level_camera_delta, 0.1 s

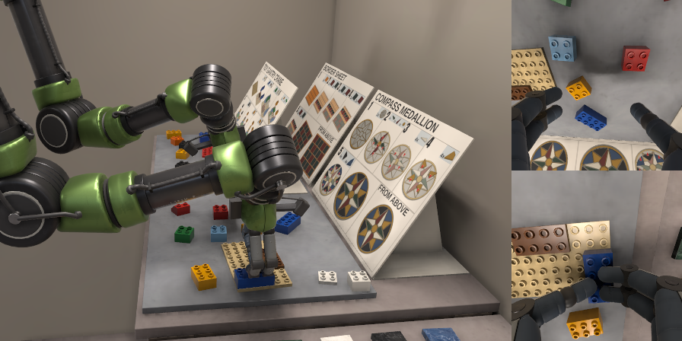R 13 454 752, 0 100 0, 25 0 -97, 2, tips 0 -9 128, 12 10 131, -12 9 131. L -22 402 975, 26 97 -3, -6 5 100, 79, tips 0 49 145, 12 -48 147, -12 -48 147. Base. Camera 495, 1 34 94, 100 -3 0

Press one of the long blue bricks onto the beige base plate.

R499500500500500501511t500492506i500503502m500504503 L500499500500500500501t500501501i500500499m500500499 B500500500
